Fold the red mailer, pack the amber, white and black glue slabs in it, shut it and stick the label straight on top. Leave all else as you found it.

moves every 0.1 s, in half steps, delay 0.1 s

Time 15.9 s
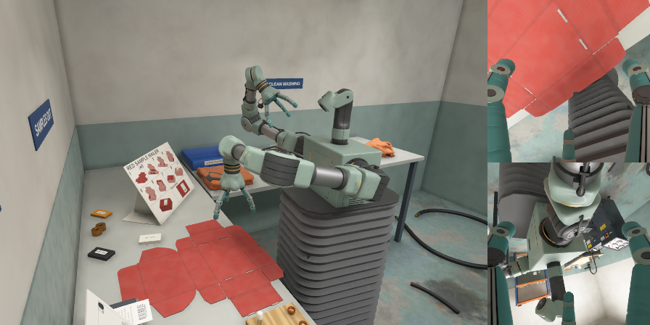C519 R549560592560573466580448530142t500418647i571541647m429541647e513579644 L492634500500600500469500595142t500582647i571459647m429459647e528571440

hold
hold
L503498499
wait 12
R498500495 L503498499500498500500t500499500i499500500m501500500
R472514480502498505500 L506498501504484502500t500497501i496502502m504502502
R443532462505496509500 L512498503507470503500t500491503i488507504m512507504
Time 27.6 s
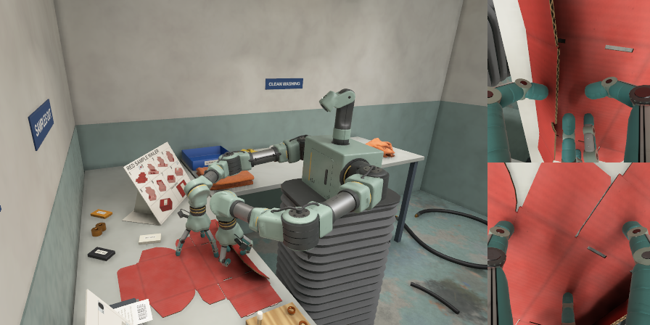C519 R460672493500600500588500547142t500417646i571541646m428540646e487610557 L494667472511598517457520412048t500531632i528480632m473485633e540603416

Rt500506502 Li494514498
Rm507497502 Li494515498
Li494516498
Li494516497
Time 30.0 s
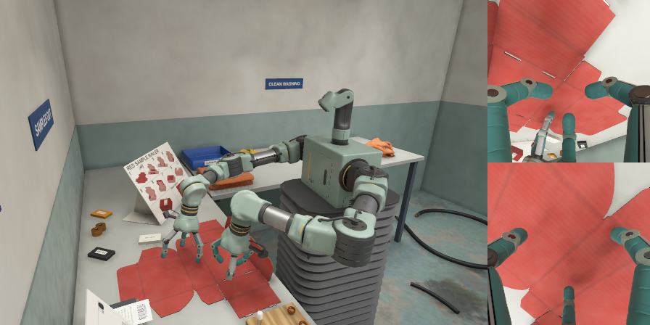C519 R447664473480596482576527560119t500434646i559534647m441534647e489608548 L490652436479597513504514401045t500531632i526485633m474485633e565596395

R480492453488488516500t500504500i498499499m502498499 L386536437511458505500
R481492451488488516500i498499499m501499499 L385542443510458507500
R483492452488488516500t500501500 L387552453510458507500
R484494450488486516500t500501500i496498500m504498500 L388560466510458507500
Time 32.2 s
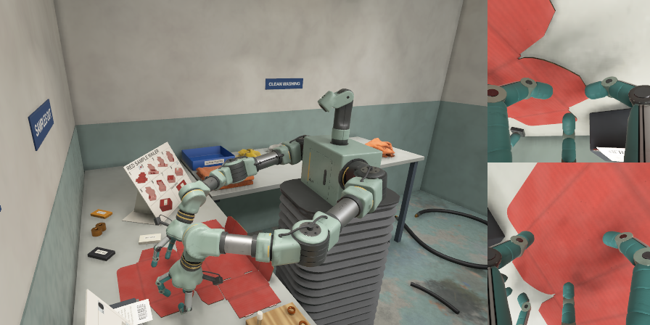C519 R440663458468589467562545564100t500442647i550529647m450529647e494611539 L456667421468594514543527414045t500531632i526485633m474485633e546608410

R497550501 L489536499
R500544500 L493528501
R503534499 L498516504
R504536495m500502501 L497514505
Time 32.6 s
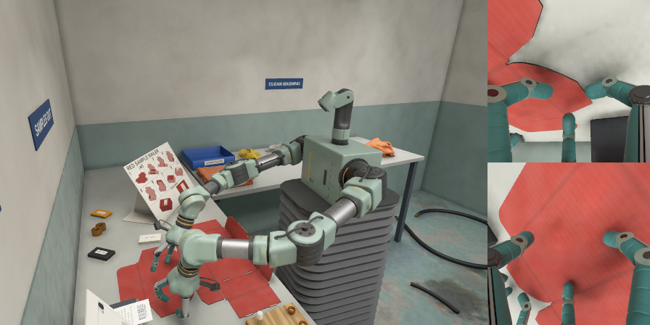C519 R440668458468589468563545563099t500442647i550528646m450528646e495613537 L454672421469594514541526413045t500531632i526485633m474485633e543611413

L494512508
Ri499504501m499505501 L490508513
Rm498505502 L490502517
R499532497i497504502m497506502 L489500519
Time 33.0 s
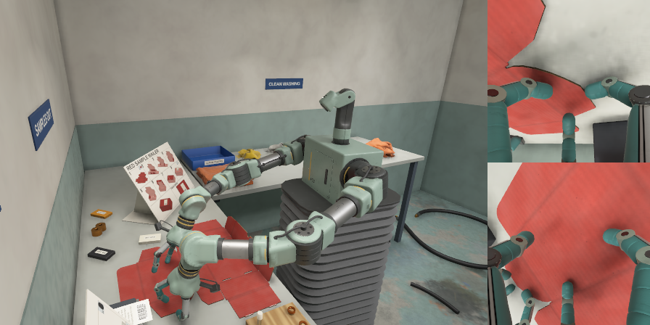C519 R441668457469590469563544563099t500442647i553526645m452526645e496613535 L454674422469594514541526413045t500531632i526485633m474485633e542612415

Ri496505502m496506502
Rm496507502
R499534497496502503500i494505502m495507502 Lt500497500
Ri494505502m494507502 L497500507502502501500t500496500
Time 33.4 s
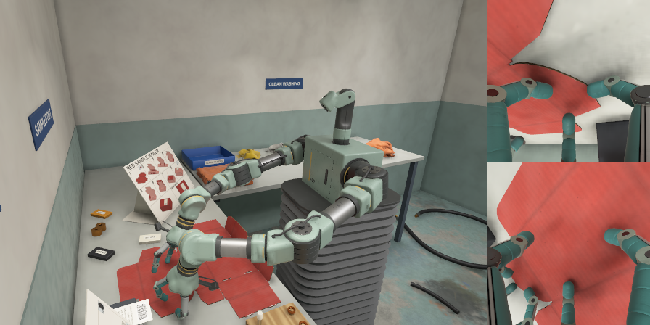C519 R441668457469590469563544564099t500442647i553527646m453527645e497613534 L453673424469594513541526413047t500533633i526485633m474485633e541612416

Ri493505502m493508502
Ri493505502 Lt500495499
Ri492506502m492508502 L496500509t500494499
L495496511
Ri492506502m491508502 L494492513t500493498
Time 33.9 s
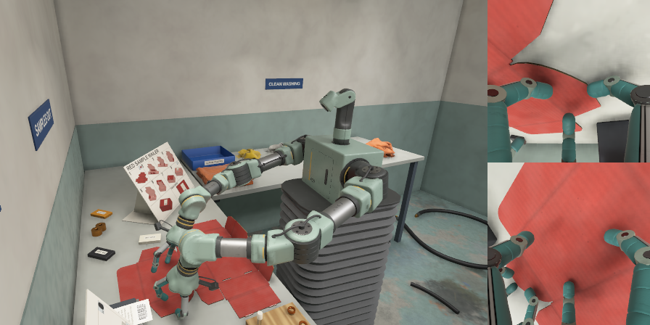C519 R440668457468590469563545563099t500442647i553528647m452528646e497613534 L453673424469594514541526413047t500534633i526485633m474485633e541612416

Ri492505501 L491486514t500492498
Ri491505501m491508501 L490478515t500491497
Rm490508501 L489468519
L488460525t500490496
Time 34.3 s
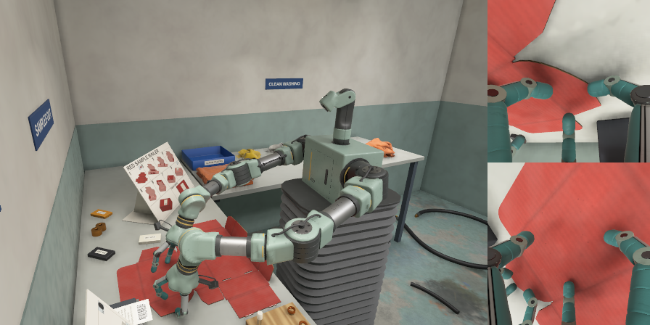C519 R440668457469590469563544563100t500442647i552529647m452528647e496613534 L453672424469594513541526413047t500534634i526485633m474485633e541611416

Ri491505500m490509500 L486456529t500489495
Rm489509500 L486462529t500488495
R504538497i491505500 L488476525t500488495
Ri491505500
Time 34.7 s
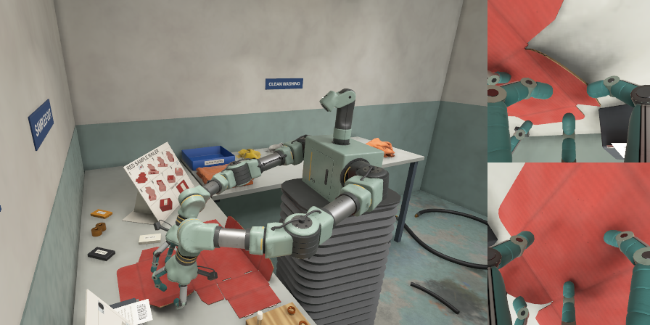C519 R440668457469590468563545563100t500442647i551529647m451528647e496613535 L452665426468594513541526413046t500532632i526485633m474485633e540607416

Rm489510500 Lt500493498
Lt500496501
Lt500498502
Ri492506501m489511499 Lt500500504
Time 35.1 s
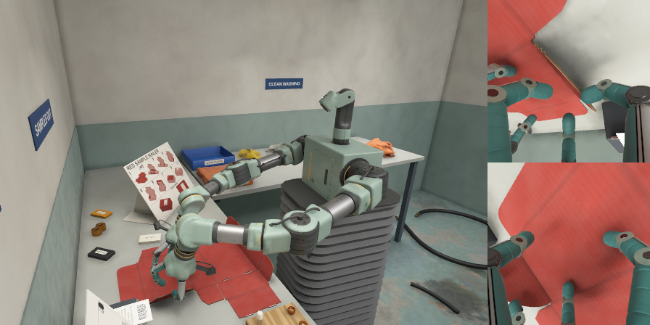C519 R440668457469589468563545563100t500442647i550529646m450528647e496613535 L451663427468594513541526412040t500524628i526485633m474485633e539606417

L501510507t500502504
L507518494t500503505
Ri492506501 L513528482t500503505
Rm490511499 L515536474t500502504
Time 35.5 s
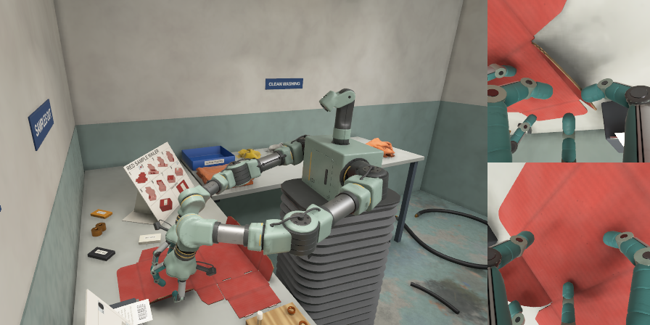C519 R440668457468589468563545563100t500442647i550529646m450528647e496613535 L451663427468594513541526412042t500527630i526485633m474485633e540606416

Rm490512499 L514538476t500501502
L508538484
L503534495t500501499
Ri493506501 L500524509504500502500
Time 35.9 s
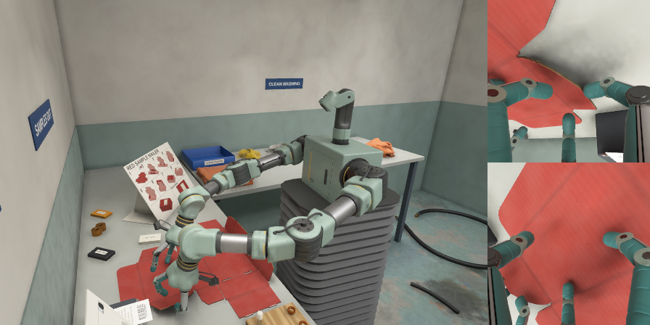C519 R440668457468589468563545563100t500442647i549529646m449528646e496613535 L453669423469594514540527412044t500529634i526485633m474485633e542610414

L499512521507500503500t500498499i499500500m501500500
L499502530513502506500t500495498i496502499m504502499
Ri494506501 L500496533518502509500t500493497i493504497m507504497
L502490528519500507500t500490495i488507494m512507494
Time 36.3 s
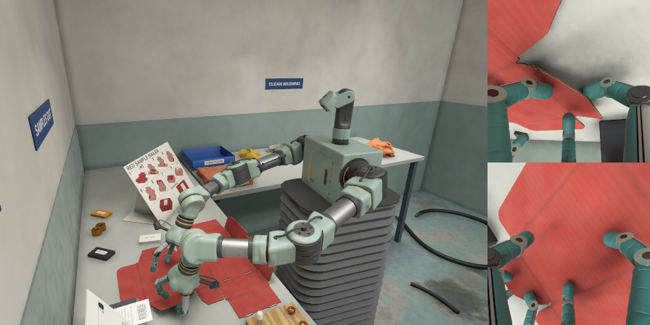C519 R440668457468589468563545563100t500442647i549529646m449528646e496613535 L453672426467593517540530413042t500528633i525485633m475485633e543613414

Rm491512500 L503486521519496507500i491506495
L504486515515496505500t500492496i491505494m509505494
L503488512515496505500t500497498i497502498m503502498
L501490507512496503500t500497499i497501499m502501499
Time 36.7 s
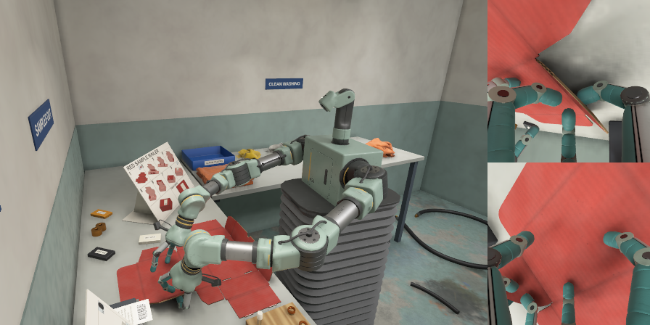C519 R440668457468589468563545563100t500442647i550529647m450529646e496613535 L453670430463589527539541418019t500520629i515492627m486492627e545615412

Rm490513500 L501494503510496502500t500499500i501500502m499499502
Rm490513499 L502498501t500498498i499500500m501500500
Ri494505501 L504500497t500499499i501500501m499500501
L503502495t500498498i499501499m501501499
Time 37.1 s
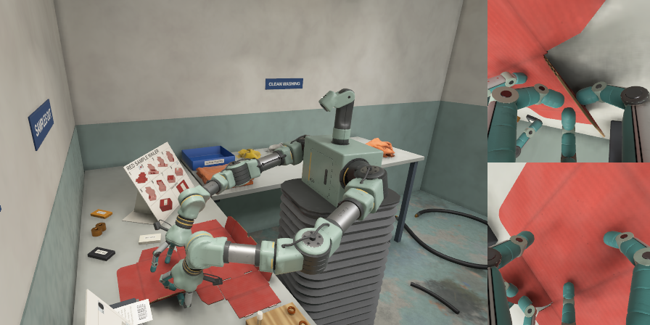C519 R440668457468589468563545563100t500442647i550530647m450529647e496613535 L454669431461587531540546421017t500519629i513492627m487492627e547616411

L503504493t500499500i501500501m499500501
L503504493t500498498i499500499m501501499
Lt500499500i501499501m499499501
Rm489513499 L503500495t500498498i499500499m501500499
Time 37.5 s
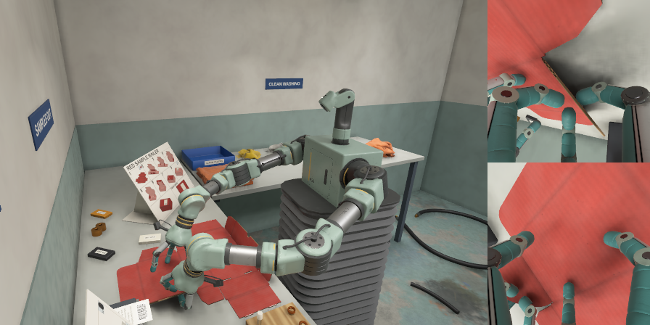C519 R440668457468589468563545563100t500442647i550529647m450529646e496613535 L454670430461586531540547421016t500519629i513493627m487493627e548616410

Ri494504501 L502500496t500499500i501499501m499499501
L502500496t500498498i499501499m501501499
L502502496t500497499i498501499m502501499
Lt500490497i492505497m509505497
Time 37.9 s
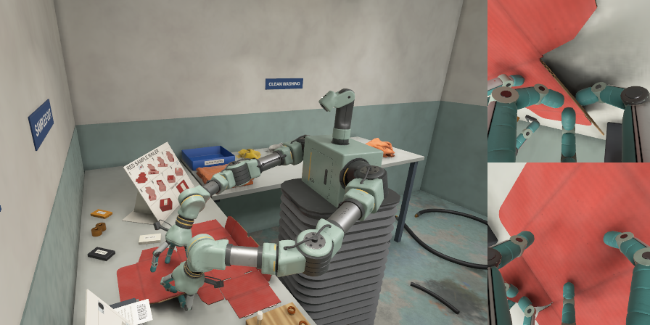C519 R440668457468589468563545563100t500442647i550529647m450529646e496613535 L455670429461586531540547421016t500518629i513492627m487492627e548616410

Li492505497
Lt500491498i493504498m507504498
Lt500492497i494504498m506504498
Lt500491496i493505497m507504497
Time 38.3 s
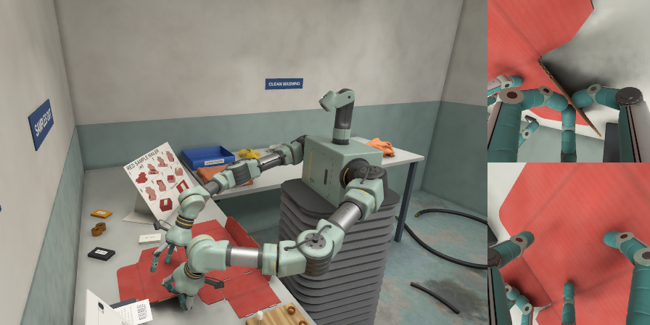C519 R440668457468589468563545563100t500442647i550529647m450529646e496613535 L455670429461586531540547421005t500513629i508495626m492495626e548617410

L497500501t500491495i492505496
R506524496 Lt500490495m508505496
R506502496t500499500i495504501m488514499 Lt500489494i492506495m508506495
R510488502501504498500t500498500i496505501m486515499
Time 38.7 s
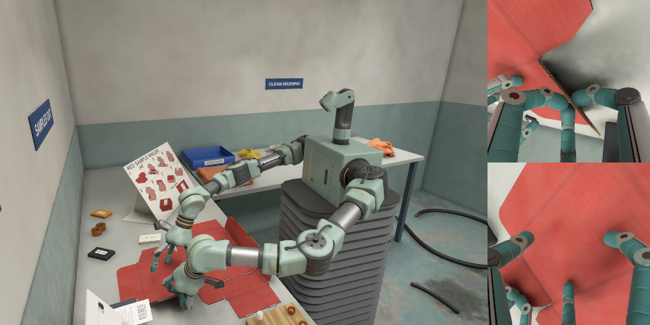C519 R440668457468589468563545563100t500442647i550529647m450529646e496613535 L455670429461586531540547421003t500512630i507495627m494495627e548616410

R516482512506508492500t500499500i496504500
R530482539510512487500t500496500i504503500m487512497
R547482569514516485500t500496500i507499499m494504498
R565484595516518481500t500494500i510499499m503493500e463498582
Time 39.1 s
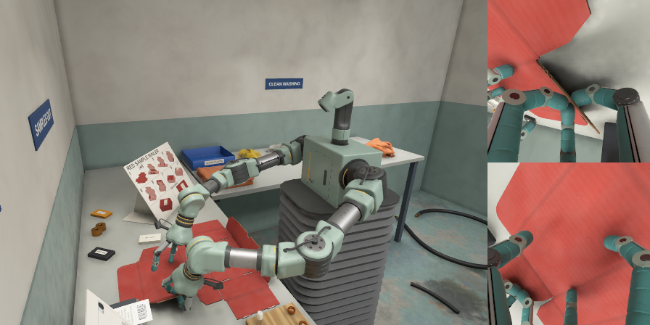C519 R442666458471592472567540562113t500440647i547534647m437542646e495611536 L454671428461586532540547421003t500512632i507494628m494495627e548616410

R576488609516516481500m508490501
R584492613517516479500t500495500i506501500m506492502 Lt500488491m508507493
R589496611517516479500t500498500i503501500m504496501
R594498605517516477500t500495500i505502500m498500501 Li493507495
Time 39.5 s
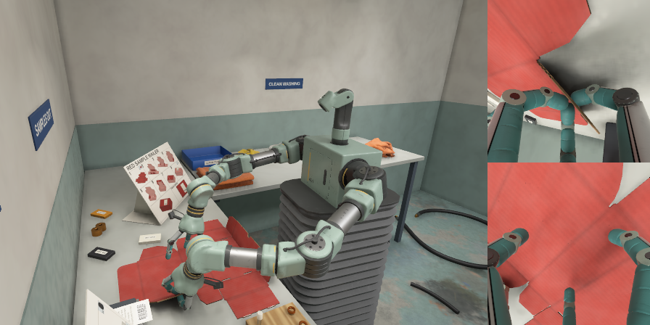C519 R453665475478596483577528558117t500434647i556533647m441535646e488610552 L454670429461586532540547421003t500512632i507494628m494495628e549616409

R598500597517518477500t500498500i501500500m499500500
R603506591519518478500t500494500i505503500m495502500
R605512586519518478500t500498500i501501500m499500500
R591520570517514479500t500495500i505503500m496502500
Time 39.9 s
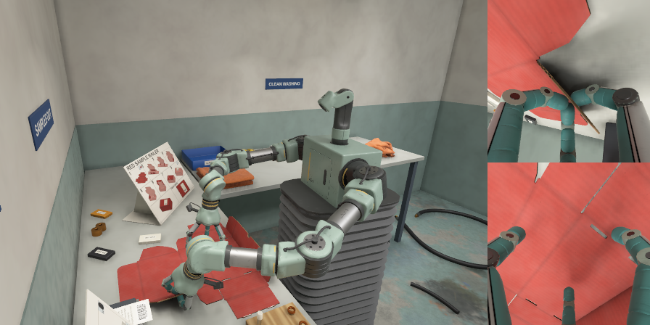C519 R469665492489599493585513552123t500430647i560534647m440535647e485609565 L454670429461586532540547421003t500512632i507494628m494495628e549616409

R564526548513512482500
R536530526510508487500t500498500 Li494507496m508508493
R516534512m499501500
R508528506 L506482505497506505500
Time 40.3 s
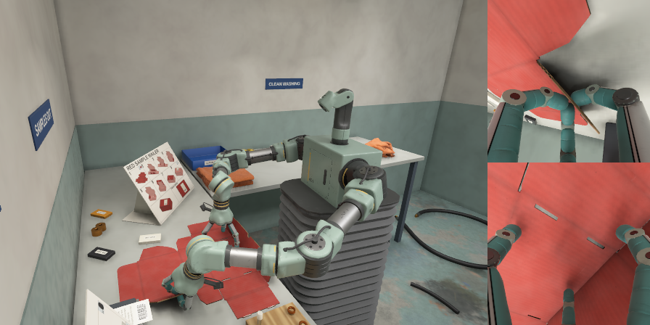C519 R481669501499600502589500546133t500425647i564537647m436537647e485611570 L454670429461586532540547421003t500512632i507494628m494495628e549616409

R503518504 L515456510495514515500
L524432514493520523500
L533420518491526529500
L540424519492530527500
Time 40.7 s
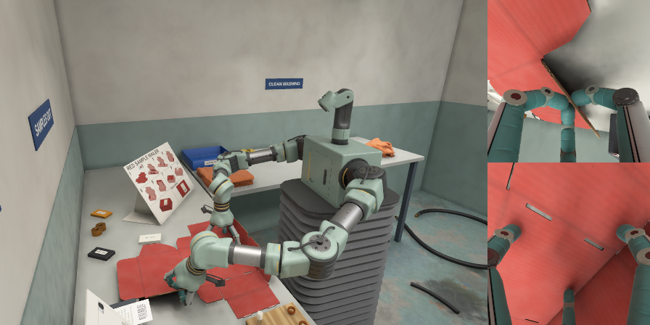C519 R482671501500600501589499545133t500425647i565538647m436537646e485613570 L456665430457584532532548418003t500511632i506495629m493495628e552615406

L542430520496536527500t500490493i492506493m508506494
Rm499499500 L543436521498540523500
L546440520498544523500t500488493i490507492m510507493
L532458513498530514500
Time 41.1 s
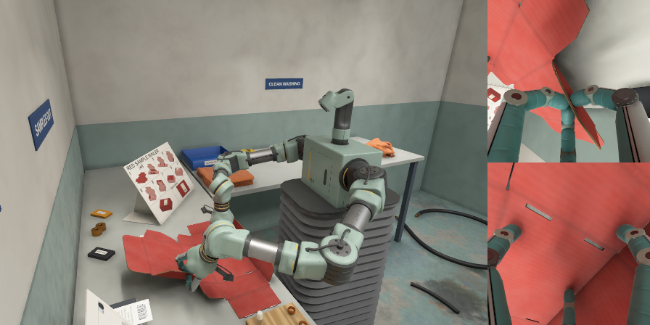C519 R482671501500600501589500546133t500425647i565538647m436538646e485613571 L462654433451578538508548413002t500511631i506495629m494495629e561614400

L505486503499506502500m511507491
Rm499499501 L483510494502484492500
Rt500501500 L470522488502472486500
R499502511 L467528486501468485500
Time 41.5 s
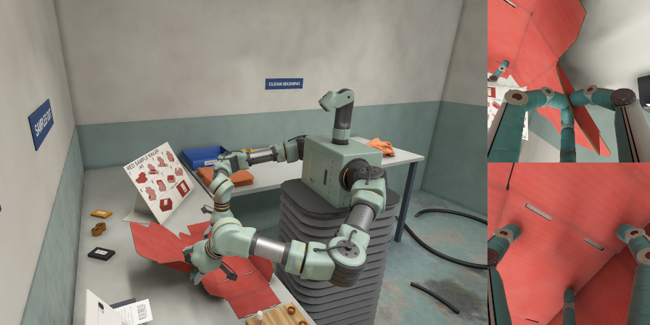C519 R482671501500600501589500546134t500425646i565538647m436537646e485613571 L465651434451576542499548412001t500510632i506495630m494495630e563613398

R494482522 L468530487499470484500
R479472550t500502501 L477526491497476488500
R460468583e494478568 L489516495
R448476610 L499506502
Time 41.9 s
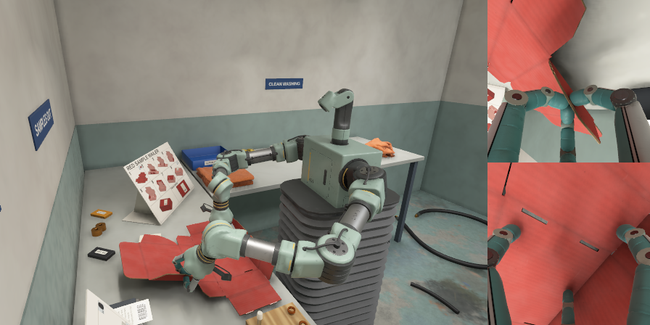C519 R481670504500600503589499545134t500425646i565538647m434537647e485611573 L459656431452580535517548414001t500510633i506494630m494495630e558613401

R443486624t500499500m501500500
R439494628 Lt500488491i490508491m510508491
R440502626
R443510615
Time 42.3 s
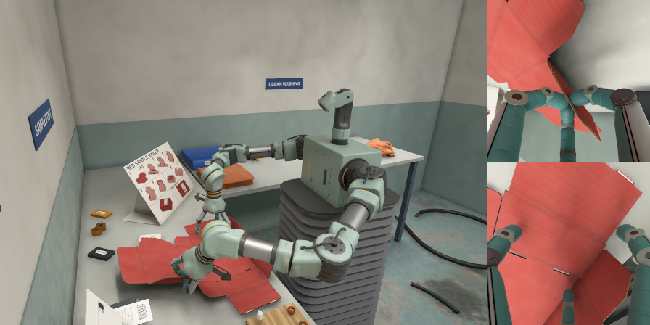C519 R471667523500600503589499545133t500426647i565538647m435537647e485609590 L459657431452581533520547414001t500510633i506495630m494495630e557613402

R454520597
R470530568
R485538537
R495532515 L502498501
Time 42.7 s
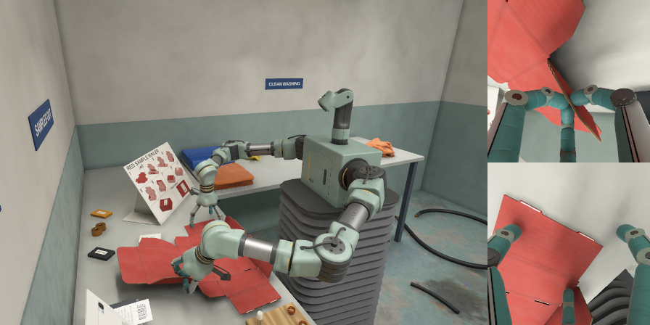C519 R463670540500600503589498545133t500425647i565538647m435537647e488608604 L459657431452581533520547414001t500510633i506495630m494495630e557613402

R501526507m501500500
R502526505m503500501
R502524505505502498500t500501500
R502524505m504500501
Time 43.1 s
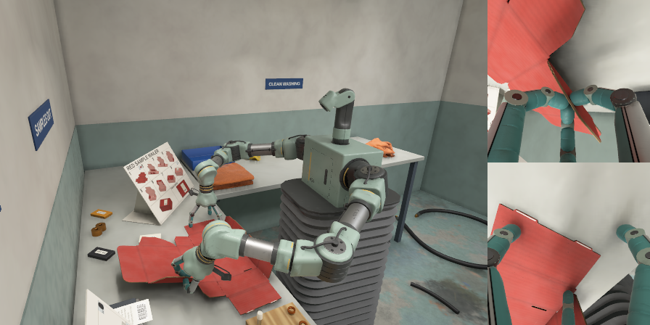C519 R462671541499600501589501546135t500425647i565538647m433538646e489610606 L459657431452581533520547414001t500510633i506495630m494495630e557613402

Rm505499501
Rm505499502 L503494504499502502500
R504526506m506498502 L520476509500514509500
R504528506 L536458517500528518500
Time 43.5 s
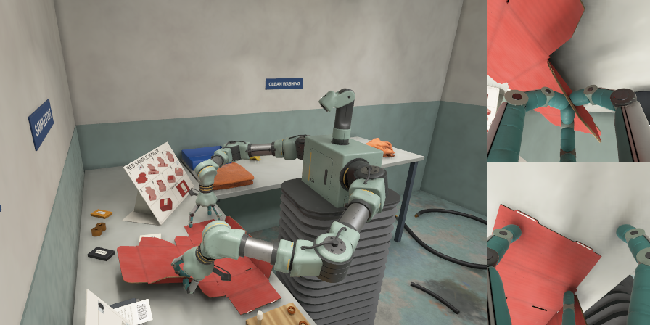C519 R461672541499600500589501546135t500426646i565538647m433539645e489610606 L459657431452581533519547414001t500510633i506495630m494495630e557614402

Rm507497503 L547448522499538521500
R504528506t500500501 L549450523496542522500
Rm507497503 L546460524493542523500
Rm507496503 L544468523492542525500
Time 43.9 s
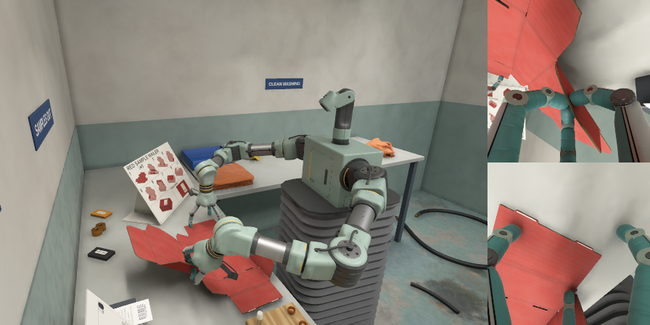C519 R462672541499600499589501546135t500425646i565538647m434539646e489610606 L467649435450575543495547412001t500510633i505495630m494495630e564613398

Rm507496503 L542472522490542526500
Rm508496503 L542476522488542525500i490508490
Rm508495503 L542478524486542524500
L542482524484540524500
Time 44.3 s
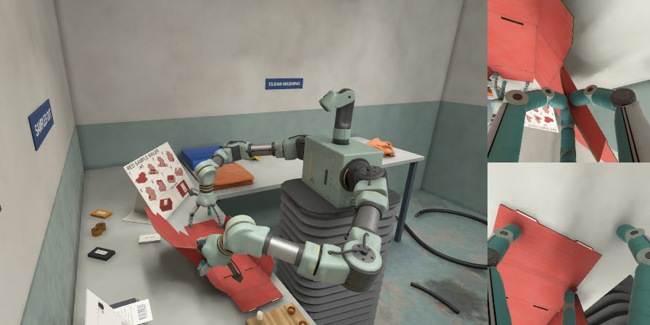C519 R462672541499600499589501546135t500425647i565538647m434539646e489610606 L474645438450571550468539414001t500510633i505495630m494495630e570613394

L543488525478538523500
Rm508494503 L544492528474534523500t500488491
Rm509494503 L546494529467532522500
L547498531466530521500
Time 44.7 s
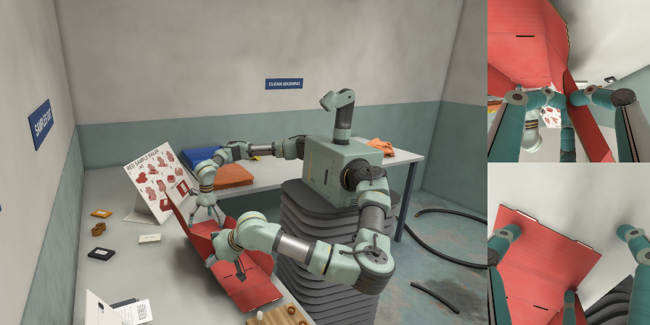C519 R462672541499600499589501546135t500425647i565538647m434539646e489610607 L481643441451570551446522419001t500510632i506494630m494495630e576612392

Rm509493503 L547502531465528523500
L547506531466528524500
L549510532469528527500
Rm510493504 L551516533473530529500e544498488
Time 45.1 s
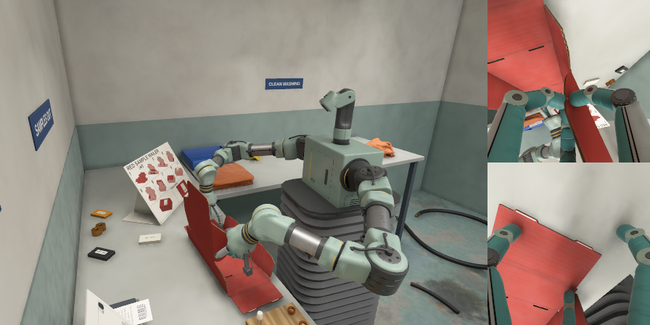C519 R462672541499600499589501546135t500425647i565538647m434538646e489610606 L490643445448573545433498426002t500510632i506494631m494494630e582610389

L551522533473530529500
Rm510492504 L551526533473530529500
R502530505 L548530534473530529500
Rt500502501 L544534532471530528500
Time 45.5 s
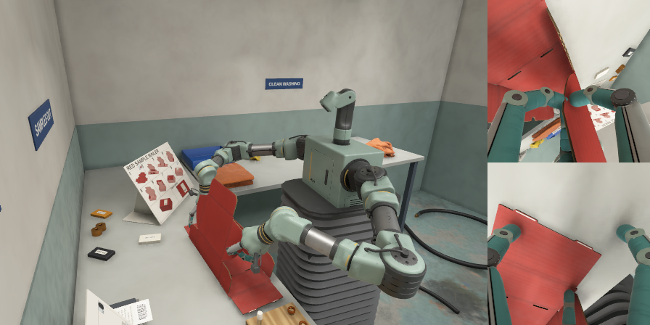C519 R462672541500600499589501546135t500425647i565538647m434538647e489611606 L498646449442570542424474440002t500510631i506494631m494494630e590610387

Rm511492503 L543540531468528529500
L541546531468524529500
Rm511491503 L539554530469518532500t500489494i489510489m510509490
L535554530473512534500
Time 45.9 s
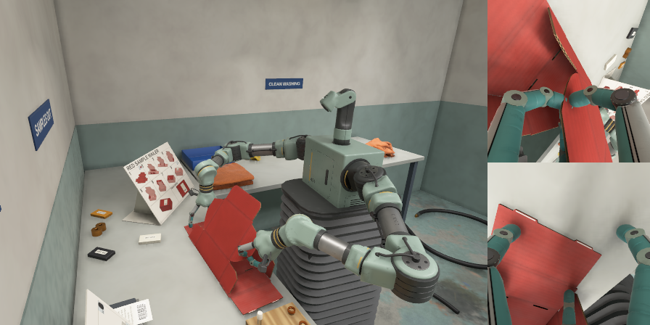C519 R462672541500600499589501546135t500425647i565538647m435538646e489611606 L506652452436566539424451458002t500509631i506493631m495493630e597612386

L524542525482506524500
Rm511491503
Rt500503501
Rm510490503 L493502510501502494500
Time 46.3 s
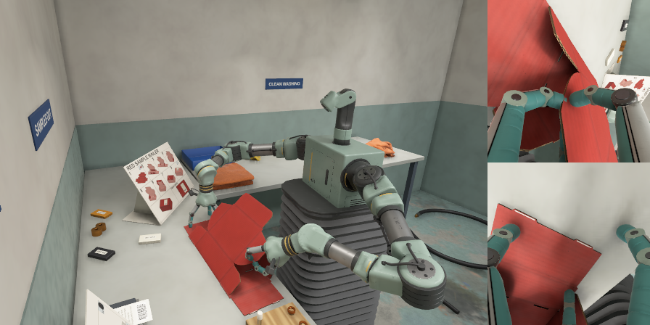C519 R462672541500600499589501546135t500424646i565538647m436538646e489611606 L510657454428560535431437465003t500510631i506493631m495493630e603617387

Rt500504501 L481486502507502481500
L467470495514500471500t500492497i492508492m508507493
L460462492519498465500t500498499i497502498m502502498
Rt500505501m511489503 L456460490521498466500t500501500i500499500m499500500
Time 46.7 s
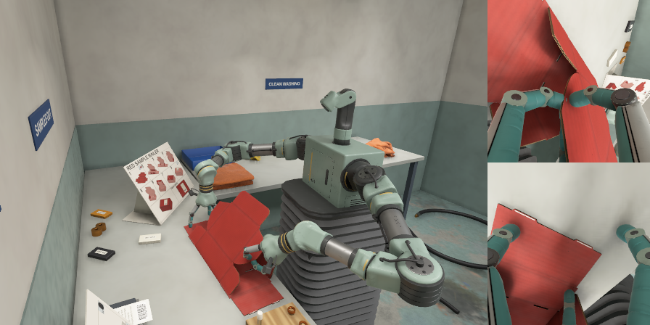C519 R462672541500600499589501546135t500424646i565538647m435538646e489611606 L508654453434565538425445463002t500510631i506493631m495493630e601615386

L456464490522496468500t500503500i502499500m498499500e450474503
Rm511489504 L459466489521496470500t500501500i500501500m499500500e454476503
Rt500505502 L461470488521494470500t500501500i501501500m499499500
Rm511488504 L462472486520492472500t500505500i505499500m495497500
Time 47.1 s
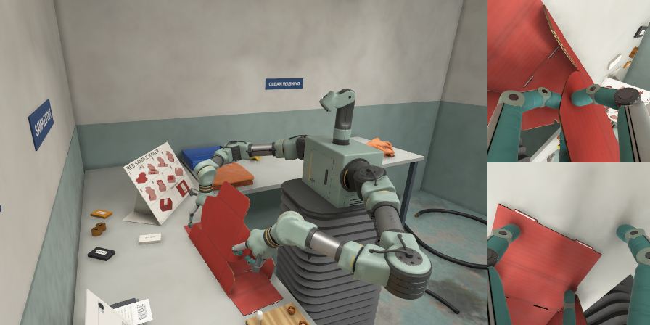C519 R461672541500600499589501546135t500425646i565538647m435539646e489611606 L502649451445570545418464455007t500513631i507491631m493493631e593610387

Rt500505502 L462476486517492473500t500507501i509499500m493497501
L461480484517492473500t500507501i509499501m494498501
Rt500506502m512488504 L459482483517492473500t500509501i508498501m492498501
Rm512487504 L459484483519490474500t500508501m494499501
